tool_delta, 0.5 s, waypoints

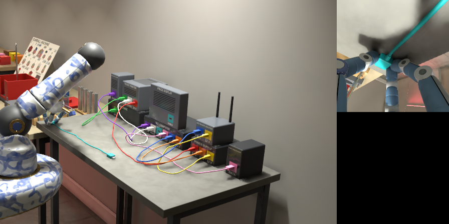R -484 639 1923, -31 87 38, -75 2 -66, 14, tips 0 -32 147, 3 2 146, -9 3 149. Base. Camera 653, 2 28 96, 100 -6 0

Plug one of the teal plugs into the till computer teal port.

R500482436511501519519t500530485i467480467m539480463 B500500500
